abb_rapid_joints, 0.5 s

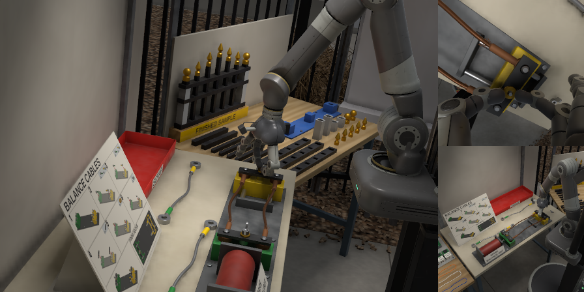R joints 0 15 -21 135 -2 33 32, 411 -133 931, 2 -4 -100, 41 -91 5, 15, tips 0 -22 158, 30 108 169, 0 16 161, -30 108 169. Torso joints 776. Camera 548 1756 1751, 0 -93 -38, -99 -5 13
MoveAbsJ [0.0,15.1,-20.6,135.5,-1.5,33.1,31.7], vmax, fine, tool0;
g_MoveTo 15.1;
Set_thumb [0.0,-22.0,158.2];
Set_index [30.3,107.8,169.4];
Set_middle [0.0,16.4,160.6];
Set_ring [-30.3,107.8,169.4];
Set_torso [776.2];

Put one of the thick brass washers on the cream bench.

MoveAbsJ [-1.3,12.0,-21.8,134.9,-4.9,37.1,32.6], vmax, fine, tool0;
g_MoveTo 0.4;
Set_thumb [0.0,-14.2,154.0];
Set_index [30.3,97.9,175.6];
Set_middle [0.0,3.3,153.6];
Set_ring [-30.3,97.9,175.6];
